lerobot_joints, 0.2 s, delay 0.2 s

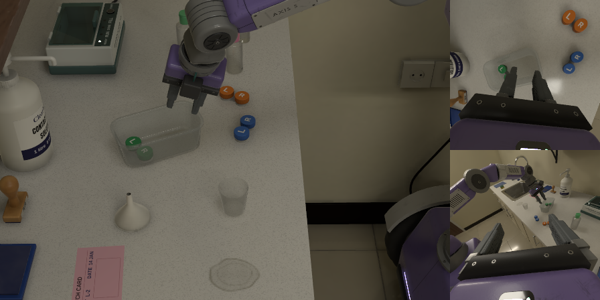R joints 22 -1 -5 133 66 65 48, 372 -154 336, 45 85 -28, 87 -48 -7, 94. L joints 0 68 -22 41 24 59 66, 686 189 107, 25 -31 -92, -96 5 -28, 34. Torso joints 332. Camera 583 1221 919, 2 -74 -67, -100 -1 -2
{"right_j1.pos": 22.4, "right_j2.pos": -1.2, "right_j3.pos": -5.0, "right_j4.pos": 133.1, "right_j5.pos": 66.1, "right_j6.pos": 64.8, "right_j7.pos": 48.2, "right_grip.pos": 100, "left_j1.pos": 0.1, "left_j2.pos": 68.0, "left_j3.pos": -21.6, "left_j4.pos": 40.6, "left_j5.pos": 23.5, "left_j6.pos": 59.3, "left_j7.pos": 66.1, "left_grip.pos": 36, "t1.pos": 332.0}

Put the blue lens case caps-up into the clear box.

{"right_j1.pos": 22.4, "right_j2.pos": -1.2, "right_j3.pos": -5.0, "right_j4.pos": 133.1, "right_j5.pos": 66.1, "right_j6.pos": 64.8, "right_j7.pos": 48.2, "right_grip.pos": 100, "left_j1.pos": 0.9, "left_j2.pos": 68.6, "left_j3.pos": -18.8, "left_j4.pos": 41.4, "left_j5.pos": 20.9, "left_j6.pos": 71.5, "left_j7.pos": 55.8, "left_grip.pos": 51, "t1.pos": 331.9}
